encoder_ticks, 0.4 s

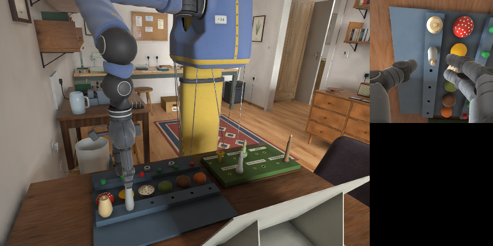R joints 95 63 -124 82 -61 6 -71, 732 -666 908, 0 1 -100, -100 -1 0, 48, tips 0 -36 177, 15 34 178, -15 34 178. Torso joints 858. Base. Camera 1310 -721 1293, -86 35 -36, 37 93 3
3134,2769,641,2981,1352,2120,1239,48,0,-36,177,15,34,178,-15,34,178,858,0,0,2048

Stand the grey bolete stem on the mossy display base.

3106,2757,632,2966,1385,2121,1241,30,0,-25,177,15,24,178,-15,26,178,853,0,0,2048
